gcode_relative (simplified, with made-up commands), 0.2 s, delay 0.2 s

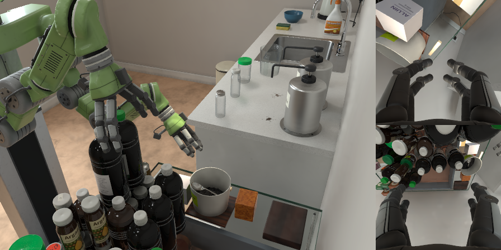R 678 -184 427, 34 0 -94, 0 100 0, 126, tips 18 -74 147, 18 74 147, -18 74 147, -18 -74 147. L 666 159 115, 68 -4 -73, -35 86 -37, 28, tips 18 25 146, 18 -19 146, -18 -19 146, -18 19 146. Camera 1072 -664 830, -39 74 -55, 90 44 -4

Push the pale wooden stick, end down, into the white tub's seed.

T2 G91 G1 X0.8 Y-4.6 Z-13.6 A8.2 B-1.9 C-8.7 S26.2
T2 M100 (thumb) 0.0 3.6 1.5
T2 M100 (index) 0.0 -7.6 2.5
T2 M100 (middle) 0.0 -8.6 2.4
T2 M100 (ring) 0.0 7.6 2.4
